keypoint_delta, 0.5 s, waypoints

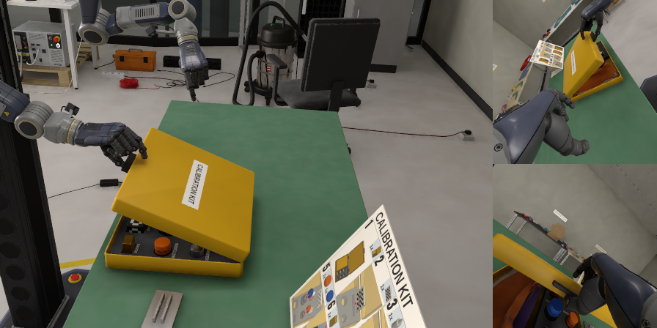R -235 576 991, 62 79 -4, 79 -62 -5, 23, tips 15 20 124, 15 74 125, 6 43 75, -9 40 66, -21 39 59. L -136 538 1346, 10 99 3, -26 0 97, 46, tips 15 -5 124, 15 -89 125, 6 -43 74, -10 -41 66, -21 -39 59. Base. Camera 771, 3 50 87, 100 -6 0

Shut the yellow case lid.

R472550502528482499515481499t501502499i500500500m500500500r500500500l500500501 L500500500499500504501500496t500500500i500500500m500500500r500500500l500500500 B500500500
